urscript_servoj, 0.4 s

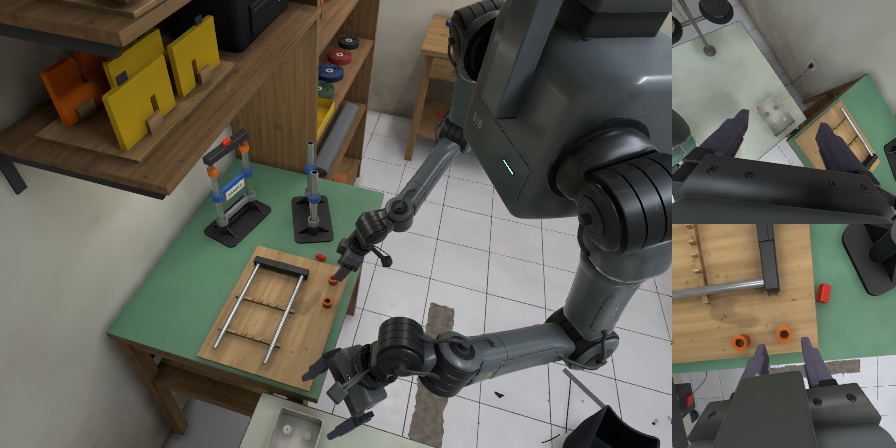R joints -19 21 -38 97 26 -58 41, 290 -194 78, 32 -12 -94, -36 -93 0, 48. L joints -20 0 11 128 -30 -74 -136, 410 270 313, 54 1 -84, 31 -93 19, 94. Torso joints 697. Base. Camera 473 563 1088, -14 -67 -73, -99 15 5
servoj([-0.3290, 0.3752, -0.6663, 1.6951, 0.4540, -1.0059, 0.7171]) # right
rq_move(125) # right
servoj([-0.3488, -0.0061, 0.1887, 2.2357, -0.5242, -1.2896, -2.3766]) # left
rq_move(0) # left
set_torso([0.697])
set_base([0.000, 0.000, 0.0000])

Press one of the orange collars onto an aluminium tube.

servoj([-0.3223, 0.3660, -0.6565, 1.6702, 0.4323, -0.9897, 0.7209]) # right
servoj([-0.3478, -0.0078, 0.1902, 2.2359, -0.5259, -1.2904, -2.3773]) # left
